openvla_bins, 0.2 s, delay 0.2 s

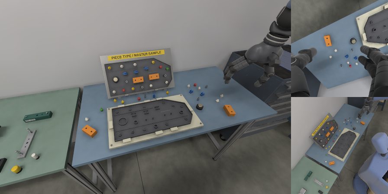R 448 -77 582, -3 66 75, -97 -19 12, 112, tips 0 -71 177, 15 64 178, -15 64 178. Head -2 43. Camera 595, 0 -73 -68

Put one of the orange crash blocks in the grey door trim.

148 140 126 132 131 142 138 128 133 128 128 122 128 128 122 128 128 128
